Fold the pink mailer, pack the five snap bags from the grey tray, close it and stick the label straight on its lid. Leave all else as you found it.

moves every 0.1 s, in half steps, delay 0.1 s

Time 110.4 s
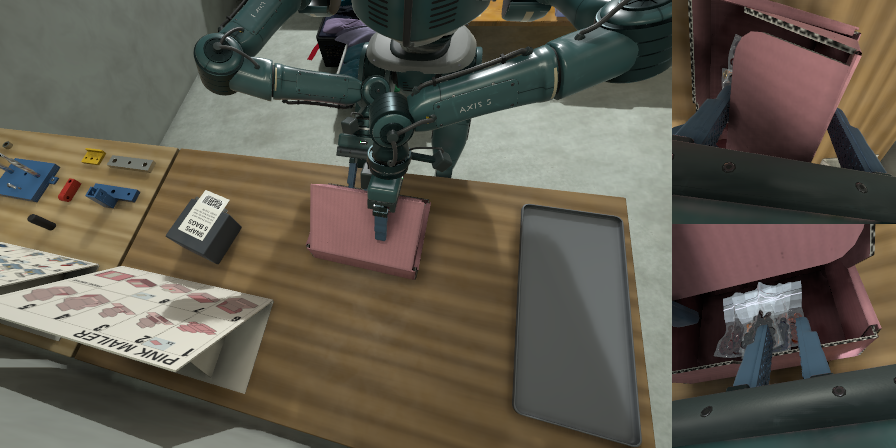C564 R488657339479556420403501526024e429598383 L501646321494596474475473407086e578578342

L505538516503500498508e499508498
L506540518514500496500
L506538518
hold
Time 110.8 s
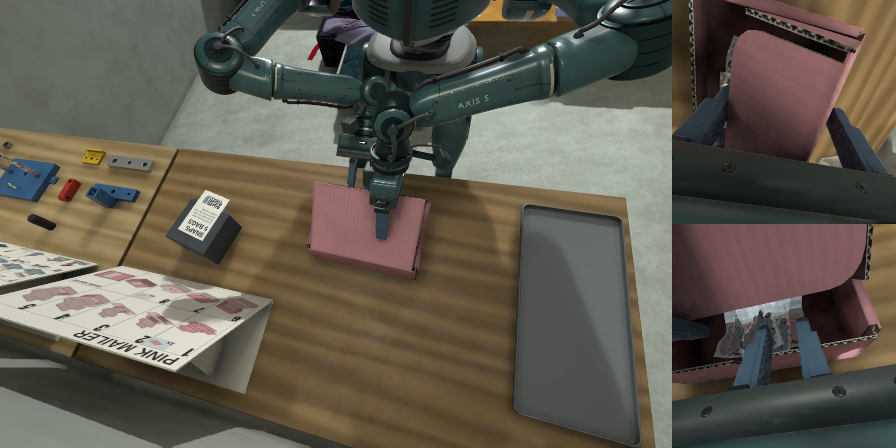C564 R488657339479556420403501525024e429598383 L501648322492594468476467409089e579577342

hold
hold
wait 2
L502514499525504492514
L499500487529506490496
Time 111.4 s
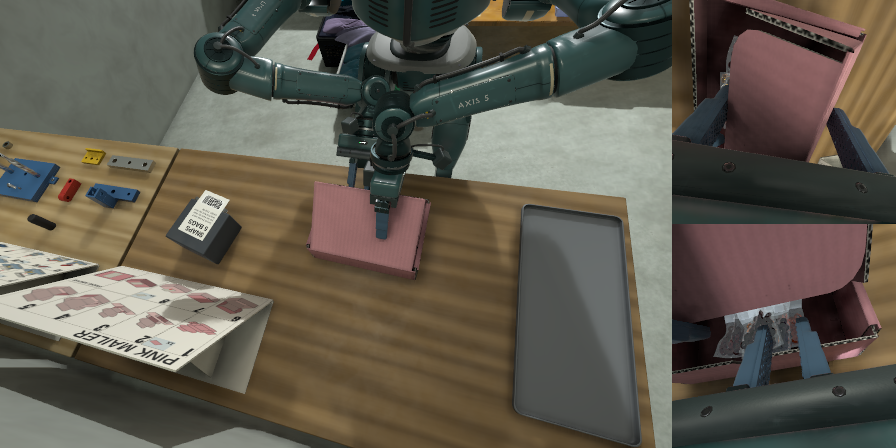C564 R488657339479556420403501526024e429598383 L501648322492594468476467409089e579578342

L497498483532504491500
L500506496528502493500
L504522511
L506532515509502495500
